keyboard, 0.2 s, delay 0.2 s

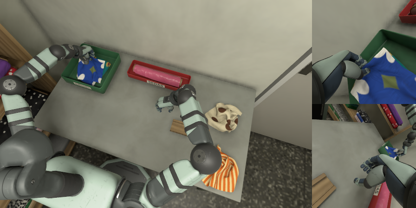R 38 842 346, 8 100 -2, -98 9 17, 33, tips 12 16 104, 18 62 105, 3 63 105, -11 63 102. L -383 864 683, 1 100 4, -34 4 -94, 0, tips 13 -35 103, 18 -47 105, 4 -48 105, -11 -44 102. Base. Camera 957, -1 91 41, 100 1 0

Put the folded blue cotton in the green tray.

L> f1
